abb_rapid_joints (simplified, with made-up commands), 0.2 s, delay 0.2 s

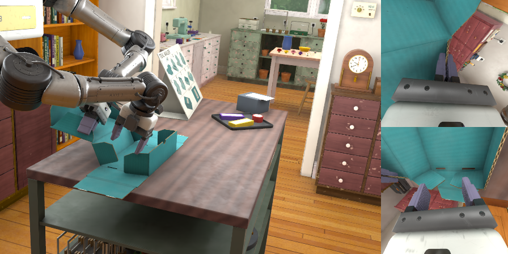R joints 58 14 -76 75 76 -97 -32, 491 -38 954, -35 0 -94, 94 1 -35, 69. L joints 55 34 -96 114 68 -39 79, 340 -14 954, -11 -67 -73, 9 -74 67, 2. Torso joints 488. Base. Camera 967 -1057 1371, -26 91 -31, 95 30 8
T_ROB_R: MoveAbsJ [57.6,14.3,-76.1,75.1,75.7,-97.3,-31.9], v10, fine, tool0;
T_ROB_R: g_MoveTo 69.4;
T_ROB_L: MoveAbsJ [55.4,33.7,-96.3,114.0,68.2,-38.5,79.3], v10, fine, tool0;
T_ROB_L: g_MoveTo 2.4;
Set_torso [487.9];
Set_base [0.0,0.0,0.0];

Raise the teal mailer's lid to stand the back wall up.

T_ROB_R: MoveAbsJ [56.8,14.1,-76.2,73.8,76.5,-97.4,-32.7], v30, fine, tool0;
T_ROB_R: g_MoveTo 70.2;
T_ROB_L: MoveAbsJ [54.8,33.9,-95.1,113.7,60.2,-37.7,79.9], v50, fine, tool0;
T_ROB_L: g_MoveTo 0.0;
